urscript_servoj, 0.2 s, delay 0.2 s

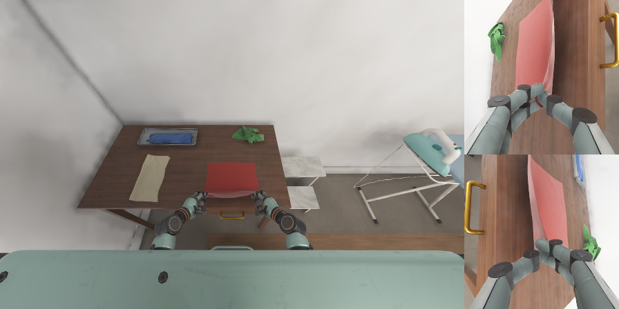R joints -31 -6 108 40 -39 -39, 386 -114 897, 67 42 -61, 68 0 74, 0, tips 0 1 143, 12 0 145, -12 7 146. L joints -32 -4 109 36 -37 -34, 386 136 896, 68 -37 -63, -68 0 -73, 0, tips 0 3 145, 12 -5 147, -12 -5 147. Torso joints 877. Base. Head 0 55. Camera 123 1 1633, 57 0 -82, 0 -100 0
servoj([-0.5469, -0.0982, 1.8855, 0.6939, -0.6787, -0.6785]) # right
rq_move(255) # right
set_thumb([0.000, 0.001, 0.143]) # right
set_index([0.012, 0.000, 0.145]) # right
set_middle([-0.012, 0.007, 0.146]) # right
servoj([-0.5606, -0.0660, 1.9057, 0.6289, -0.6436, -0.5954]) # left
rq_move(255) # left
set_thumb([0.000, 0.003, 0.145]) # left
set_index([0.012, -0.005, 0.147]) # left
set_middle([-0.012, -0.005, 0.147]) # left
set_torso([0.877])
set_base([0.000, 0.000, 0.0000])
set_head([0.0010, 0.9590])

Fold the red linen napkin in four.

servoj([-0.5327, -0.0999, 1.9790, 0.6245, -0.7743, -0.5841]) # right
set_thumb([0.000, 0.011, 0.137]) # right
set_index([0.012, -0.009, 0.140]) # right
set_middle([-0.012, -0.004, 0.141]) # right
servoj([-0.5446, -0.0637, 2.0005, 0.5604, -0.7483, -0.4992]) # left
rq_move(254) # left
set_thumb([0.000, -0.012, 0.137]) # left
set_index([0.012, 0.009, 0.140]) # left
set_middle([-0.012, 0.007, 0.141]) # left
set_head([0.0021, 0.9588])
